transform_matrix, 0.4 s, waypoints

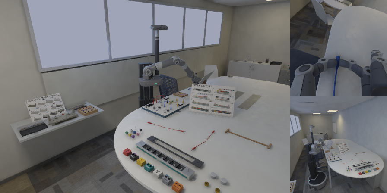R -122 848 26, -32 70 -64, 79 57 23, 4, tips 0 -17 159, 30 105 172, 0 10 161, -30 99 175. Base. Camera 2302 -458 798, -92 17 -35, 19 98 -2
matrix: -0.525 0.789 -0.319 -0.122 0.429 0.569 0.701 0.848 0.735 0.231 -0.638 0.026; gripper: 0.004; thumb: 0.000 -0.017 0.159; index: 0.030 0.105 0.172; middle: 0.000 0.010 0.161; ring: -0.030 0.099 0.175
base: 0.000 0.000 0.000

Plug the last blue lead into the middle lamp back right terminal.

matrix: -0.525 0.789 -0.319 -0.120 0.429 0.569 0.701 0.844 0.735 0.231 -0.638 0.047; gripper: 0.000; thumb: 0.000 -0.008 0.154; index: 0.030 0.107 0.171; middle: 0.000 -0.001 0.153; ring: -0.030 0.100 0.174
